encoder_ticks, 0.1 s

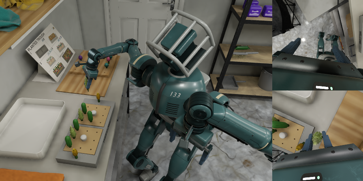R joints 100 129 -89 134 -96 83 -159, 237 -497 128, 33 -10 -94, -28 -96 1, 31. L joints 138 59 -95 111 -52 114 -120, 319 260 352, 0 0 -100, 0 -100 0, 110. Torso joints 362. Base. Camera 727 416 960, -54 -53 -66, -71 70 2
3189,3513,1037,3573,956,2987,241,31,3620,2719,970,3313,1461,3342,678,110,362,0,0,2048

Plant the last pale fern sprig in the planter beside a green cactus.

3185,3416,1015,3608,948,2970,287,0,3620,2718,971,3312,1461,3343,678,110,361,0,0,2048
